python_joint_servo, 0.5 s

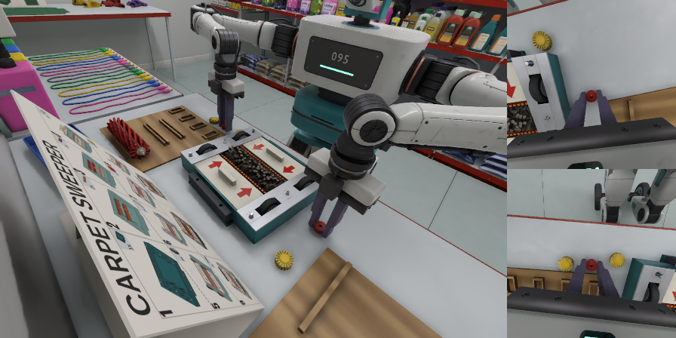R joints 102 70 -98 135 -85 89 -106, 319 -263 17, 0 0 -100, 17 99 0, 26. L joints 100 40 -99 99 -83 86 48, 471 184 18, 0 0 -100, 17 99 0, 25. Torso joints 231. Base. Camera 821 239 428, -62 -45 -65, -64 77 8
right.servo_j([1.781, 1.218, -1.718, 2.355, -1.484, 1.556, -1.843])
right.gripper.move(0.026)
left.servo_j([1.746, 0.702, -1.735, 1.731, -1.446, 1.505, 0.841])
left.gripper.move(0.025)
torso.move(0.231)
base.move(0.000, 0.000, 0.000)

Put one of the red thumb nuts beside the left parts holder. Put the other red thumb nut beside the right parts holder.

right.servo_j([1.812, 1.214, -1.762, 2.354, -1.487, 1.539, -1.843])
right.gripper.move(0.040)
left.servo_j([1.742, 0.706, -1.738, 1.739, -1.455, 1.496, 0.845])
left.gripper.move(0.040)
